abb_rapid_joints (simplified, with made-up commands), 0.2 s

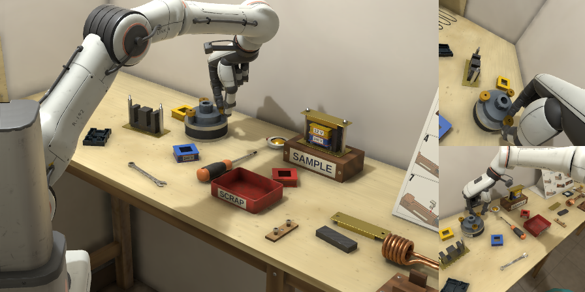R joints 46 40 63 17 75 -99, 643 -422 86, 1 0 -100, 95 31 1, 9, tips 21 45 176, 22 88 178, 10 64 88, -14 61 80, -31 60 72. Torso joints 371. Base. Camera -1066 -263 799, 90 -8 -43, -8 -100 1
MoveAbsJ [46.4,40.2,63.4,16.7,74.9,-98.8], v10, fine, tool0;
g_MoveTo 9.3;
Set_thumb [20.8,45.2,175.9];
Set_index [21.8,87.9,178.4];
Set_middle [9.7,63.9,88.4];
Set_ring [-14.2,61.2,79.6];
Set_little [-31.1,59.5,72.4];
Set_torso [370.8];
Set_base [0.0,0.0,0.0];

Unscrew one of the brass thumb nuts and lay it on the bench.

MoveAbsJ [44.9,33.5,73.9,19.1,58.5,-79.6], v300, fine, tool0;
g_MoveTo 10.8;
Set_thumb [21.6,44.6,176.0];
Set_index [21.8,89.5,178.4];
Set_middle [9.6,63.9,88.4];
Set_ring [-14.6,60.9,79.7];
Set_little [-30.4,59.1,72.7];
Set_base [0.1,0.0,0.0];
